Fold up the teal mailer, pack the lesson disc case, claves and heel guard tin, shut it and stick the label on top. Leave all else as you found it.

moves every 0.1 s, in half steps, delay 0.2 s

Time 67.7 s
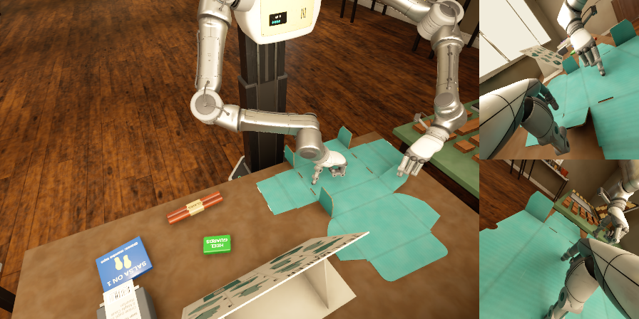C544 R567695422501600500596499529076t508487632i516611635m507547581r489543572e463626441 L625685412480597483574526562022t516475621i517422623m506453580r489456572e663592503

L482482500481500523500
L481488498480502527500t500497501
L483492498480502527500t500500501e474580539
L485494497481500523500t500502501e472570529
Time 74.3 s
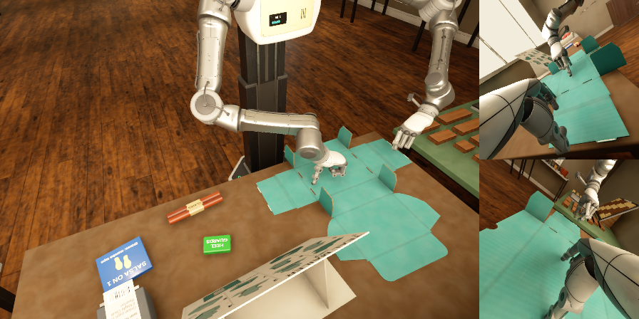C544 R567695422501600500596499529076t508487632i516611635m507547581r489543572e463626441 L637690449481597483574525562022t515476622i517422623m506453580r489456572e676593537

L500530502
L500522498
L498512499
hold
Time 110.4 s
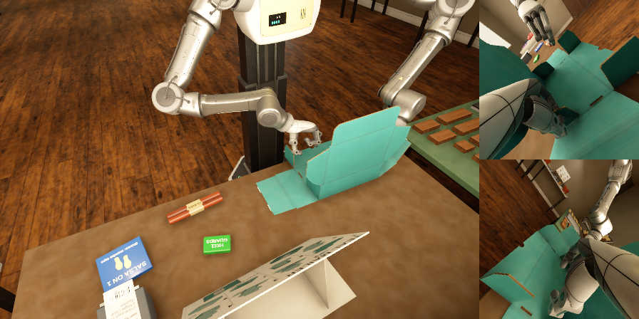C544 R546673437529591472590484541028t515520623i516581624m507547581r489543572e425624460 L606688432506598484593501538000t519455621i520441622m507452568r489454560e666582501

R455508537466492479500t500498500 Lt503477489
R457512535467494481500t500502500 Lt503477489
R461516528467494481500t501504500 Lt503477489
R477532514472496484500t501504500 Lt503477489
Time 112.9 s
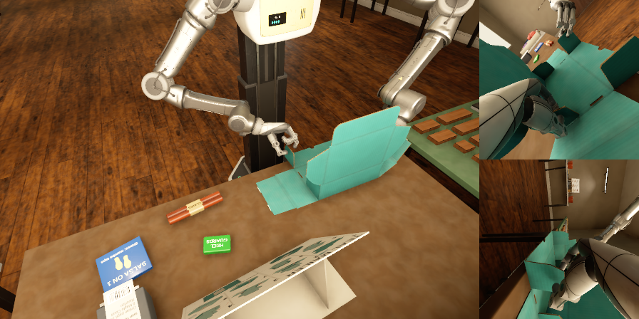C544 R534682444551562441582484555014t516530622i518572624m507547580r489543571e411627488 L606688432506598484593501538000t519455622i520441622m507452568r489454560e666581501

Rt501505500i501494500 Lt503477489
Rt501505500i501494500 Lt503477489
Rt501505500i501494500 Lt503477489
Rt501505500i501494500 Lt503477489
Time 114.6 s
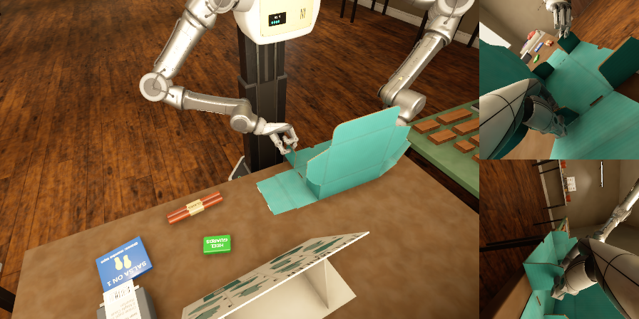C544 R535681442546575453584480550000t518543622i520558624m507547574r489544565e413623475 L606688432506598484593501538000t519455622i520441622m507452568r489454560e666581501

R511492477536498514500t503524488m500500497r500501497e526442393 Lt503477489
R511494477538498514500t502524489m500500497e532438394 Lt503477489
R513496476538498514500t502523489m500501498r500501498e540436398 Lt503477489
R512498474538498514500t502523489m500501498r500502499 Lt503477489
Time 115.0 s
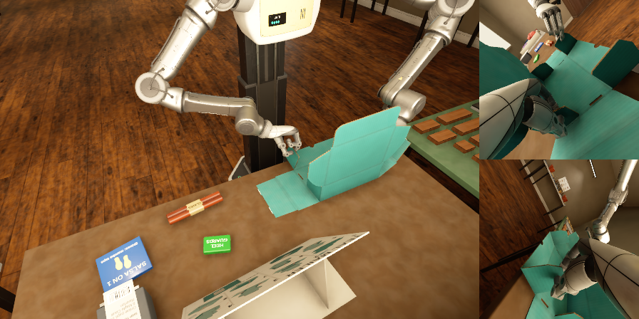C544 R537681438537589474587477544000t518543622i520557624m507547570r489545562e418613455 L606688431506598484593500538000t519455622i520441622m507452568r489454560e666582501

R512500474538498514500t502523489m500501499 Lt503477489
R512502474536500514500t502523490 Lt503477489
R512506474536500514500t502523490 Lt503477489
R511510477536500514500t502523490 Lt503477489
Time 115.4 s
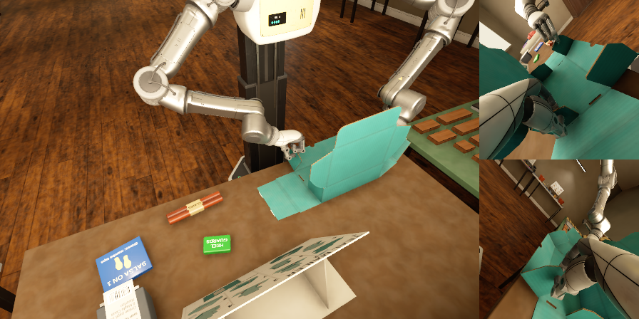C544 R538680434528596498589475538000t518543621i520558624m507548568r489547560e427601438 L606688431506598483593500538000t519455622i520441622m507452568r489454560e666582501

R511512477536498512500t502523490 Lt503477488
R511514477534498513500t502523491 Lt503477488
R511516479531500511500t502522491 Lt503477489
R509516486522500507500t502522491 Lt503477489
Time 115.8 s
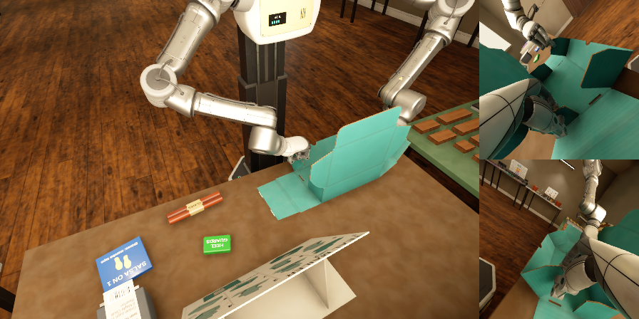C544 R540681430519596522591475532000t519543621i520558624m507548568r489547560e436601432 L606688431506598483593500538000t519455622i520441622m507452568r489454560e666582501

R503514497511500504500t502522491 Lt503477489
Rt502522491 Lt503477489
R499510504t502522491 Lt503477489
Rt502522491 Lt503477489
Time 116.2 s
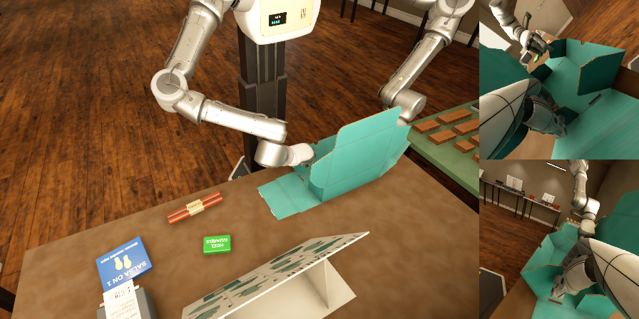C544 R541681428514593534593475529000t519543621i520558624m507548568r489547560e441602431 L606688431506598483593500538000t519455622i520441622m507452568r489454560e666582501

R502514489498498499500t501518493i504480487 Lt503477489
R507518468493496497500t500515495i503482489 Lt503477489
R511522460489500498500t500513496i503485491e523510494 Lt503477488
R511520469485508495500t500512496i502486492e508504498 Lt503477488
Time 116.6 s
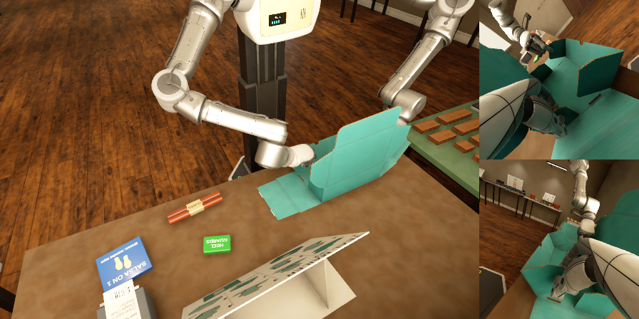C544 R542682424514594532592476531000t518543622i520558624m507548568r489547560e442603430 L606688431506598483593500538000t519455622i520441622m507452568r489454560e666582501

R509520477480512494500t500511496i502488493 Lt503477489
R506520482478514493500t500510496i501489494 Lt503477489
R505520485477514491500t500509496 Lt503477489
R505518488479514491500t500509497i502490495 Lt503477489
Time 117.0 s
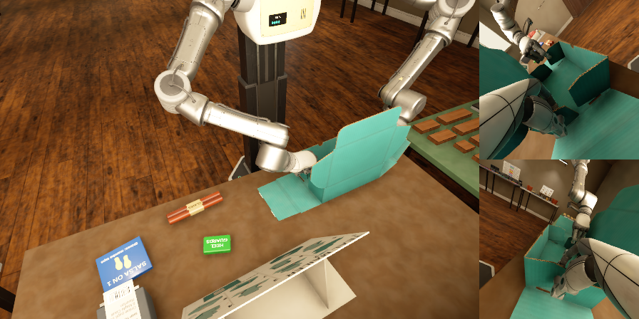C544 R544686418519596519593476527000t518542622i520557624m507548568r489547560e442603431 L606688431506598483593500538000t519455622i520441622m507452568r489454560e666582501

R504516493484512492500t500509497 Lt503477489
R503514493488508495500t500509497i502491495 Lt503477489
R499516496495506497500t500509497 Lt503477488
R500516498t500508497 Lt503477488
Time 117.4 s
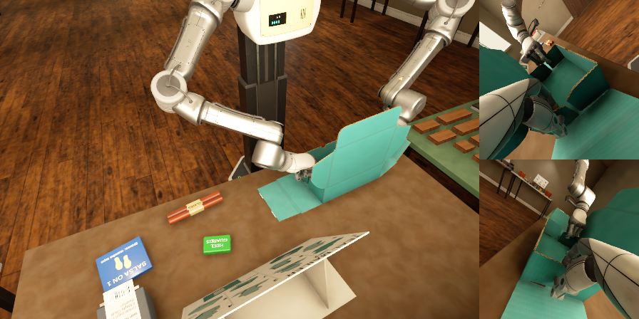C544 R545689416524597508594475523000t518542622i521557624m507548568r489547560e439604433 L606688431506598484593500538000t519455622i520441622m507452568r489454560e666582501

R500516500t500508497 Lt503477489
R498520500t500508497 Lt503477489
R498522500t500508497 Lt503477489
R498524500t501509497i501492496 Lt503477488
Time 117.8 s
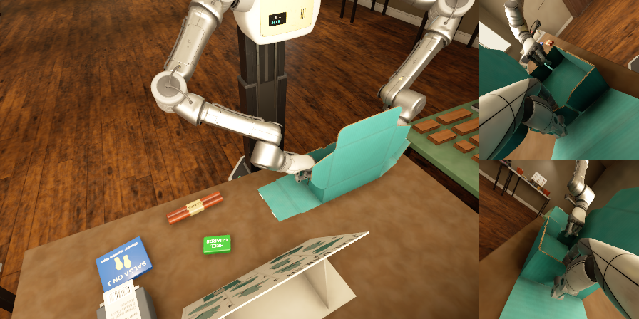C544 R545690415526596505594474522000t518542622i520557624m507548568r489547560e439606434 L606688431506598483593500538000t519455622i520441622m507452568r489454560e666582501

R499526502502500501500 Lt502477488
Lt502477488
Lt502477488
Lt503477488
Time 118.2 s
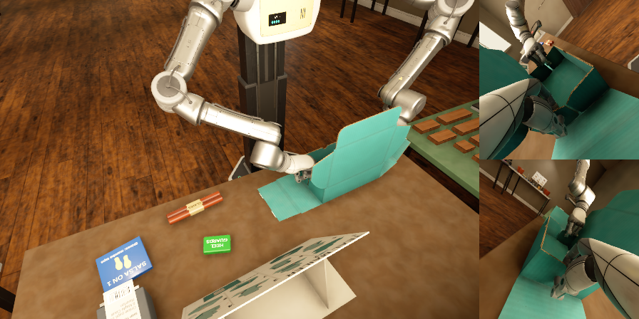C544 R545690415527596503594473522000t518542622i520557624m507548568r489547560e438606434 L606688431506598483593500538000t519455622i520441622m507452568r489454560e666582501

Lt503478489i504519489
L499512504t501489496i502510496
L499508504t500501500i500501500
L501502504i500499500
L501496504t500501500
L500482502t500501500i500499500
L500472502t500502500
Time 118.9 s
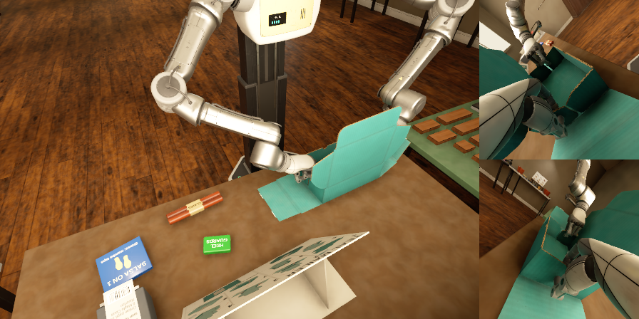C544 R545690415527596503594473522000t518542622i520557624m507548568r489547560e438606434 L606688432506599484593500538000t519456622i519439622m507452568r489454560e666581501

L501452504505496505500t499506500i499496500m500500501r500501501
L498430509516490515500t498510500i498490500m500501506r500502505
L510416518518486523500t498513500i498485499m500502508r500503507e513402495
L528414532510484526500t498513500i498486500m500502508r500502507e541450558
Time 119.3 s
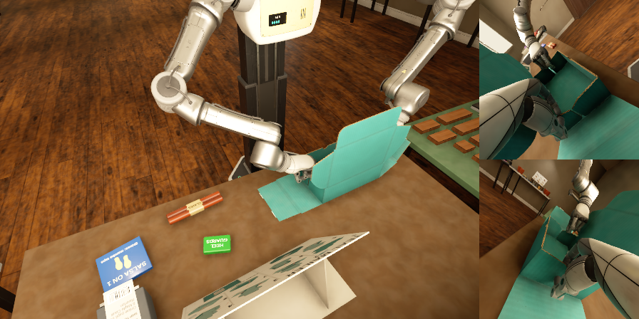C544 R545690415527596503594473522000t518542622i520558624m507548568r489547560e438606434 L606678433502599489591503541003t518462622i519434623m507452570r489455562e668570499

L547424551503488530500t498513500i499489500m500500506r500501506
L567440558493490530500t498511501i499492503m500499504
L579466557487490532500i500496502
L584492550483492533500i499499500r500500501
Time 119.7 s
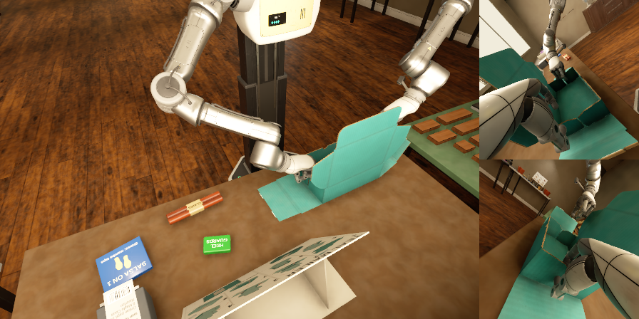C544 R545690415527596503594473523000t518542622i520558624m507548568r489547560e438606434 L613663441486599491586517549023t515476622i517420623m507453578r489457569e675565512

L580512543483492531500t500502500i500501499e503588616
L574522536482492529500e489588593
L564522528484494526500m499500501e480588573
L551520523487496522500e476580555
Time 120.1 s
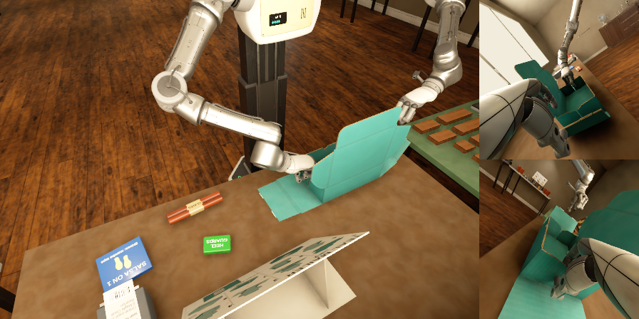C544 R545690415527596503594473522000t518542622i520558624m507548568r489547560e438606434 L629661450466591477576541550030t514481623i516417624m507453579r489457571e681579542

L532516515493496514500e481554533
L514508505497498507500
hold
L498502499
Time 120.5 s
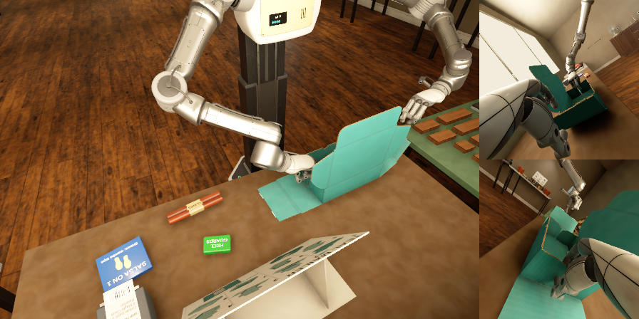C544 R545690415527596503594473522000t518542622i520558624m507548568r489547559e438606434 L638665455455584468568555548031t514482623i516417624m506453580r489457571e676595555

hold
hold
hold
L498500499
hold
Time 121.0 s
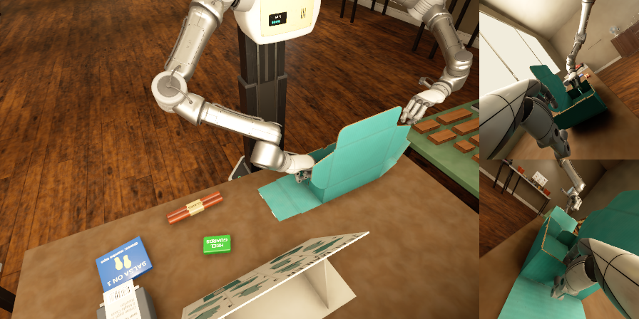C544 R545690415527596503594473522000t518542622i520558624m507548568r489547559e438606434 L638665455455584468568555548031t514482623i516417624m506453580r489457571e676595555

hold
L498500499
hold
L496502499
L489520496e490522500
L483540496e481542498
L479550497e479546497
L477550497
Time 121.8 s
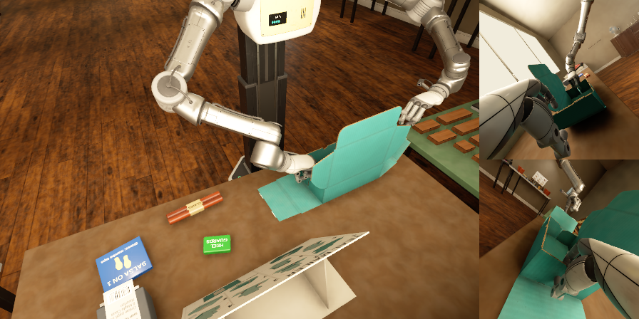C544 R545690415527596503594473522000t518542622i520558624m507548568r489547559e438606434 L636669454455584468568555548031t514482623i516417624m506453580r489457571e674600555

L476550493
L472546488
L468540485499498502500
L463528482495498505500
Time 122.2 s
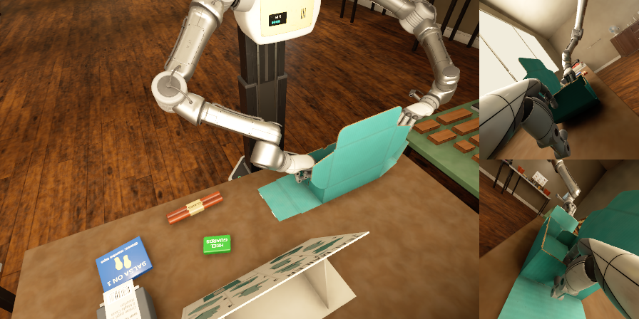C544 R545690415527596503594473522000t518542622i520558624m507548568r489547559e438606434 L631680453455583468568555548031t514482623i516418624m506453580r489457571e670608552

L459512481490500511500
L454498478487500515500e472536488
L453492476488500517500i500499500
L451490477488500517500
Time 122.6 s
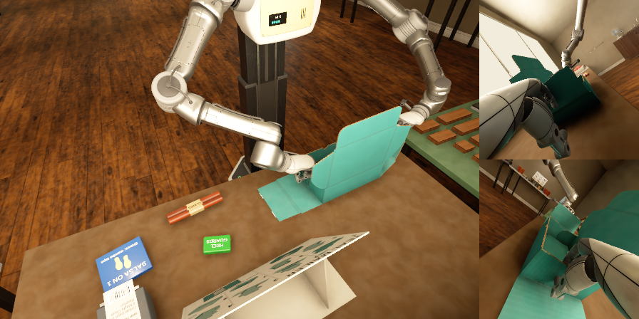C544 R545690415527596503594473522000t518542622i520558624m507548568r489547559e438606434 L623683449449578463563563545031t514482623i516418624m506453580r489457571e664617550

L451490477491502514500e463544490
L451490475494506510500e469536483
L450492473499508502500e481518472
L450492473501508498500e492502467
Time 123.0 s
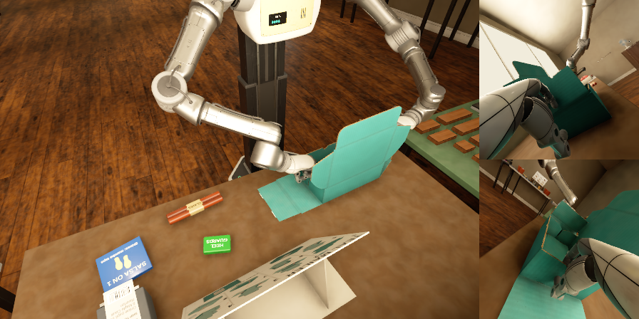C544 R545690415527596503594473522000t518542622i520558624m507548568r489547559e438606434 L612680444440569459557572539030t514482623i516418623m506453580r489457571e658625547

L448494473504508493500e502492465
L447498476507506488500i499495502
L465500484505504488500i499495503
R497516503 Li499495503
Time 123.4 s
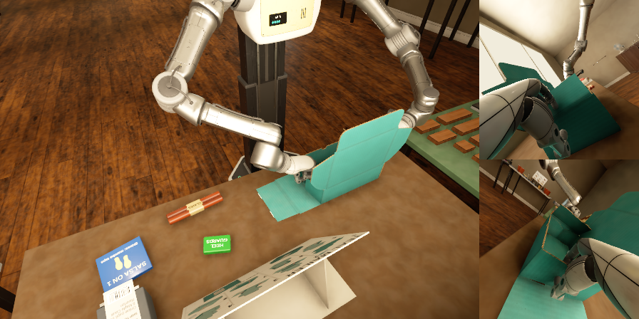C544 R545691415526596504594474522000t518541622i520557623m507549566r489547560e439606434 L602679438441572464562569537030t514482623i517420622m506453580r489457571e658624540

Li499497502
hold
L498504499503500497500t500498500i500501500
L490506492509506487500t501495500i501506500
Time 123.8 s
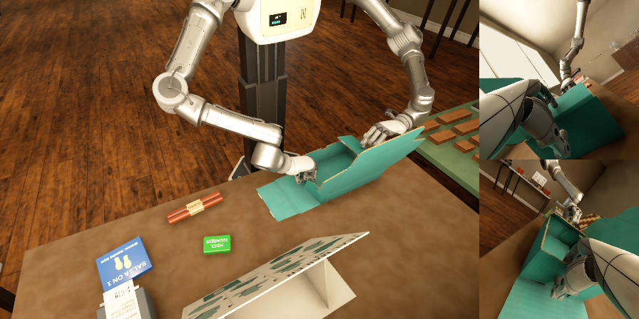C544 R545691415526597505594474522000t518541622i520557623m507549566r489547560e439606434 L601679437442574465564567537032t514482623i516416624m506453580r489457571e658623539

L486510485512510474500i501506499
L489516488517508467500
L493522496518504465500i500499500
L498528500518500463500e528434446
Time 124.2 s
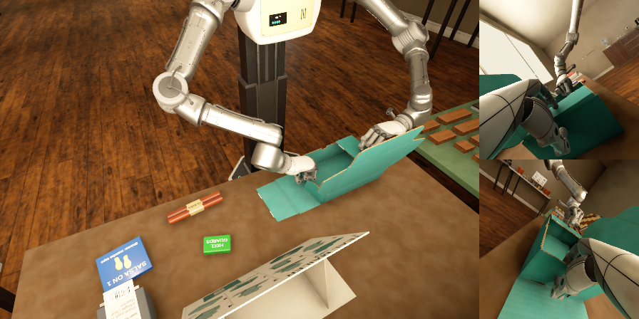C544 R545691415526597505594474522000t518541622i520557623m507549566r489547560e439606434 L599680436451584475574555539024t515477623i517421622m506453580r489457571e662616532

L498534500520500462500t499504501e522430437
L498538500520500462500t499500500i500504504m501500499r500500499e514430429
L499542502521500460500m501500497r500499498
L501546504521500460500t500495498i499506506r500499497
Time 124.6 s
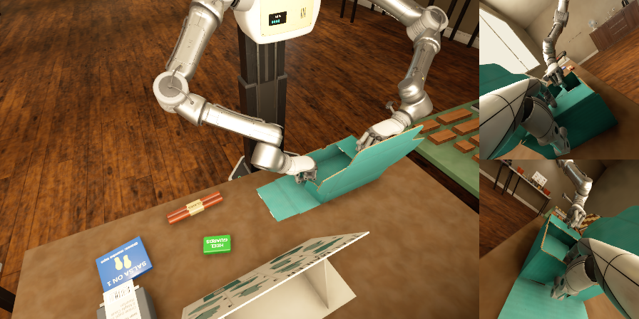C544 R545691415526597505594474522000t518541622i520557623m507549567r489547560e440607434 L599681435472595485584532543027t515479623i518420616m506453580r489457571e668601521

L504548507523500460500t500495498i499505508m500500497
L509550510523500458500t500495498m500500497r500500498
L511552514523500458500t500494499i499502511r500500498
L514552515521500458500t500492499m500500498
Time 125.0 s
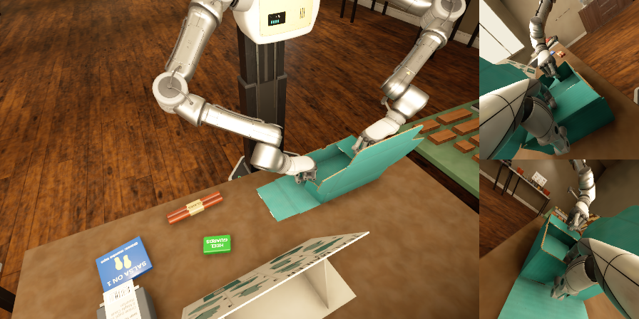C544 R545691415526596505594474522000t518542622i520557623m507549566r489547560e440607434 L598681434495600497589506546022t515478622i519427610m507453576r489456568e667589507

L518556516519498460500t500491498i498500512
L521558518517498467500t501489498m500500499r500499499
R504502499 L504502499500500500500t501487497i498498513m500500499
L506502499497500507500t501485496i498498513m500500498r500500498
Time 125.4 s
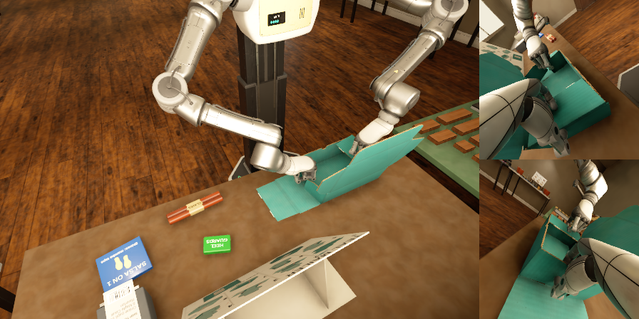C544 R545691415526596505594474522000t518542622i520557624m507549566r489547560e440607434 L598681434514599507587485546022t514481623i520432608m507453574r489456566e663587500

L508514498500500498500t501484496i499501507
R500502502 Lt502483496i500503504r500500499
L503516505t502482496i500504503m500500499r500499499
Lt502482496i500505503
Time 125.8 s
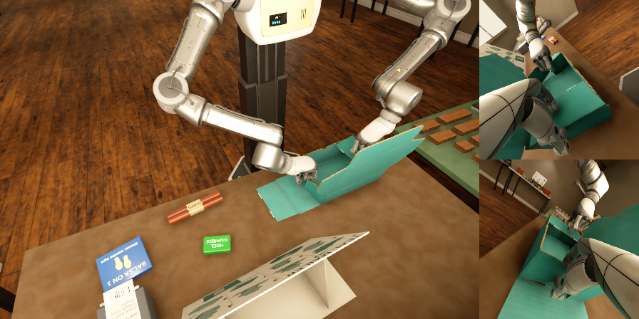C544 R545691415525597506594474522000t518541623i520557624m507549567r489547560e439606434 L598679433509599505588490546021t515479623i519432616m507453573r489456564e664587502

Lt502481495m500500499
Lt502480495i500505503r500500499
Lt502479495i500504503m500500499
Lt502479494i500505502r500500499
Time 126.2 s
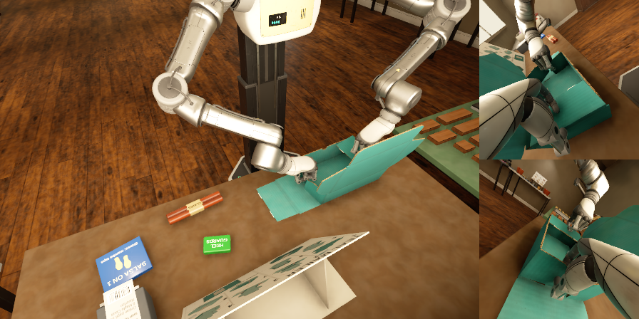C544 R545691415525597506594474522000t518541623i520557624m507549567r489547560e439606434 L598679433510599505588489547019t515478623i520435616m507453572r489455564e664587502

Lt502478494m500499499
Lt502478494m500499499r500499499
Lt502478494i500503503m500499499
L504508509496500507500t501482495i499500504m500500501r500500501
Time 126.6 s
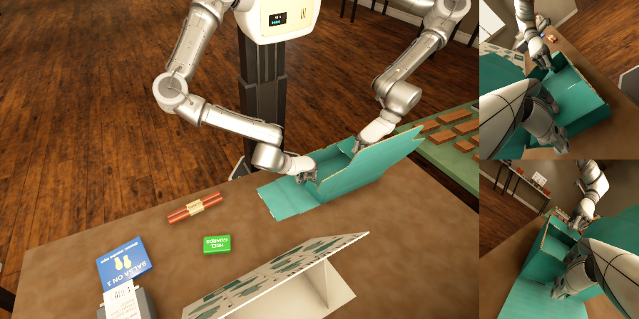C544 R545691415525597506594474522000t518541623i520557624m507549567r489547560e439606434 L598679433510599505588488547016t515477622i520438615m507452571r489455563e664587502

L510500514489500521500t500493498i498490506m500500502r500502504
L510494516485498530500t499504500i496481508m500501505r500503507
L510490518483498533500t499509501i497480507m500501508r500502507
R500502502 L510494514483498533500t498511501i497481505m500501508r500501505
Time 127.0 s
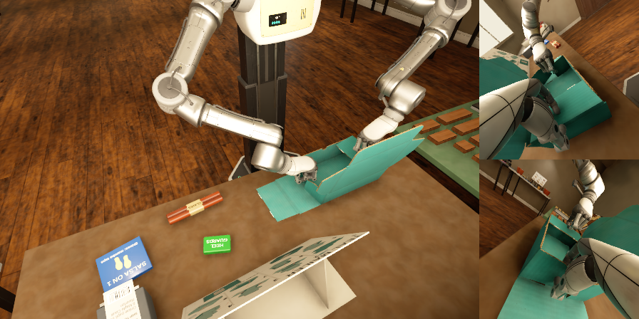C544 R545691415525597506594474521000t518541623i520557624m507549567r489547560e439606434 L599678435497600498588504547015t516472621i519432619m507452572r489456566e668587508

R500500502 L509500510481498533500t499505500i498488502
R501498504 L508506508481498533500i499492501
L506508509482498535500
R499498504 L507510511482498535500i500499500
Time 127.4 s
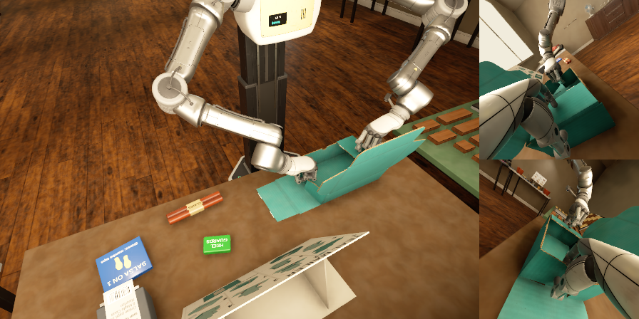C544 R545691415525597506594474521000t518541623i520557624m507549567r489547560e439606434 L600677436474595485584530546033t514482622i516412624m507453580r489457571e671594520

R499496504 L506510509482498535500i500501500
L506510509482500535500i500503500
L506512509482498535500i501504500
L506510507487498524500i501505499
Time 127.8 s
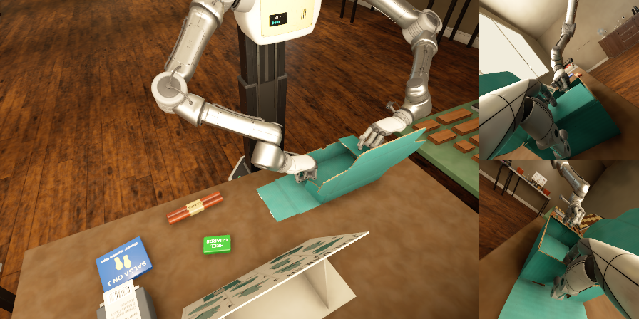C544 R545690415525597505594474522000t518541623i520557624m507549567r489547560e439605434 L600678437451583473572556540034t514482622i515411624m507453580r489457571e664614534

L503506503495498512500i501505499
Li501505499
L500502502500500500500i500505500
Lt500500501
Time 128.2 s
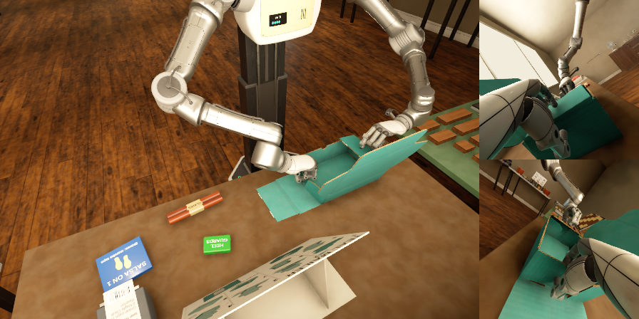C544 R545690415525597506594474522000t518541623i520557624m507549567r489547560e439605434 L600679437442575467565566537032t514482622i516415624m507453580r489457571e659622538

L497504497504504491500t501496500i500503500e510480475
L495506489511510479500t501495500i500502500
L495512489515510470500
L499520494518504465500i500502500
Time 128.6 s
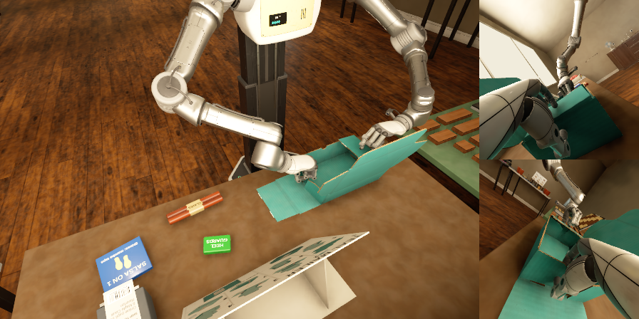C544 R545690415525597505594474522000t518541623i520557624m507549567r489547560e439605434 L600680436446580472570561537029t515479622i516415624m507453580r489457571e661618533

L500528498518500463500
L500536500518498463500
L498540500519498460500
L498546500521500458500e505426417
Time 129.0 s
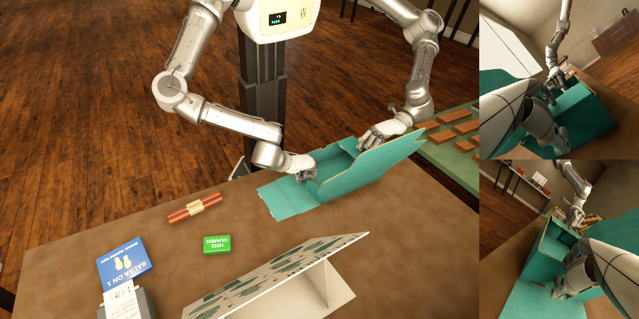C544 R545690415525597505594474522000t518541623i520557624m507549568r489547560e439606434 L600680436462591481581542540029t515477622i517411619m507453580r489457571e666608527

L500550500523500458500t500503500e495426409
L505554503524498455500t499500500i500509508m500500499
L508558506526498455500t500492499i500514508m500500497r500499498
R503502497 L503502497500500500500t501483496i501517506m500500496r500500497e500500500
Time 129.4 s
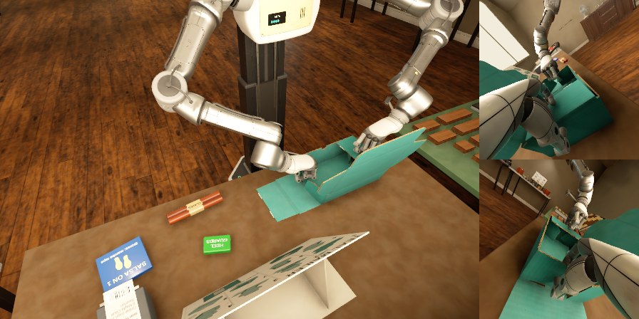C544 R545690415525597505594474522000t518541623i520557624m507549567r489547560e439606434 L599680435486599492589516544028t515479622i518416612m507453580r489457571e668588510

L509502502496500507500t501487497i501514507m500500498e506510517
Lt500495498i499502506m500500501r500501500e498504499
L501514504t499505501i499494506m500500503r500500503
Lt499508501i498492506
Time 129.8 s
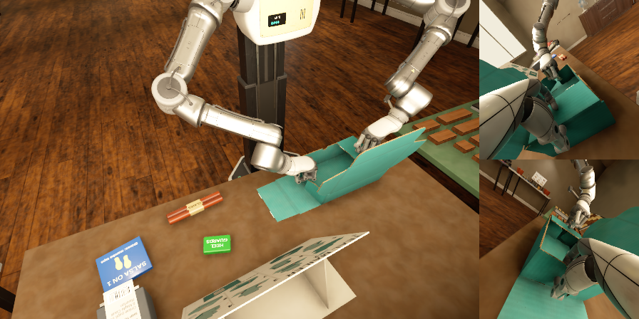C544 R546690415525597506594474522000t518541623i520557624m507549568r489547560e439606434 L599679434487599493588515544017t516473622i519427616m507453577r489457568e669586509

Lt499509501i498489507
R500500502500500500500 Lt499505500i497488508
Lt500502500i498489508
Li498492507
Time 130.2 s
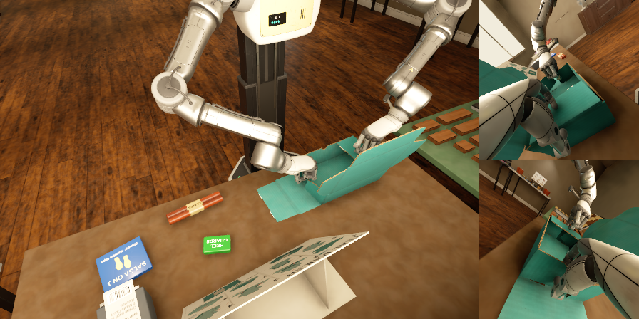C544 R545690415525597506594474522000t518542623i520557624m507549567r489547560e439606434 L599678434488599493589514544030t514482622i517419620m507453580r489457571e669586509

Lt500499500i499496506
Li500501504
Li500506503
Li501511502
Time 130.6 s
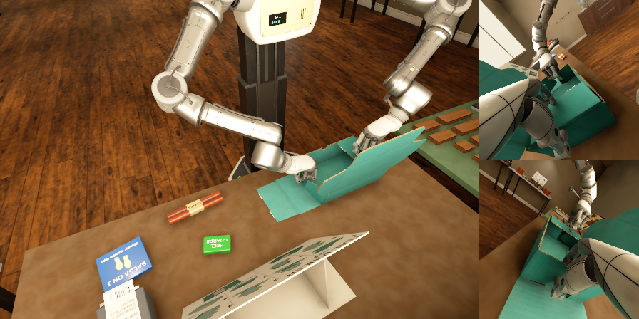C544 R545690415525597505594474522000t518542623i520557624m507549567r489547560e439605434 L599678434487599492589516544036t514481622i514405625m507453580r489457571e669586509

Li502514501
R502498501t501506498i501495498 L504522507505500495500i502516501
R502496501t500501500i500499500 Li502518500
R500492502t500499500i500501500 Li503520499
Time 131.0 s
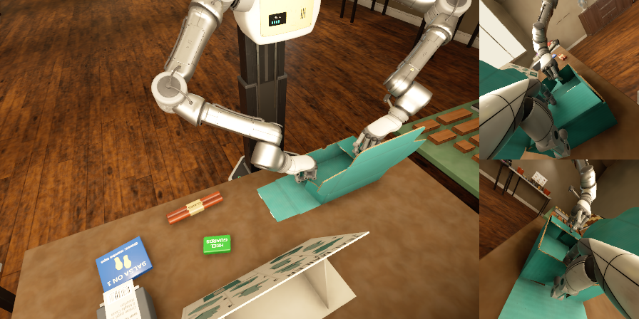C544 R545690415525597506594474522000t518541623i520557624m507549567r489547560e439605434 L599678433486599492588516544036t514481622i515406625m507453580r489457571e669586509

R500488502 Li503521498
R502482501t500499500i500501500 Li503520497
R500476502t500498500i500501500 Lt499503503i500503498
R498470499497498503500t499495500i499504500 Li500501499
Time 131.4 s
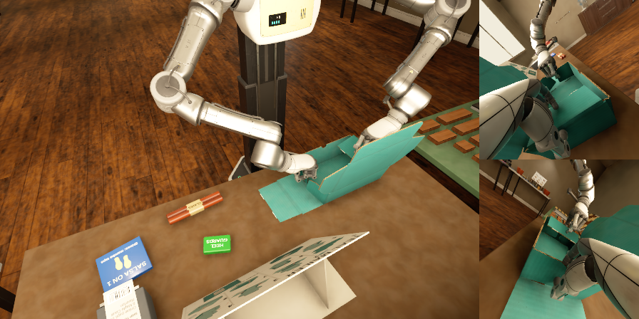C544 R545688415525597505594474522000t518540623i520559624m507549568r489547560e438604433 L599680434487599493589514544030t514483622i517421624m507453580r489457571e669587509

R496468491490492509500t499493499i499508499m500499505r500498504 L501504504i501503500
R499470480483486514500t498491499i498511499m500498508r500497507 Li500505501
R507480470482484519500t498490500i498512500m500499509r500497507
R514488464482484519500t498489500i498511500m499500507r500498507 Lt500499500i500505500
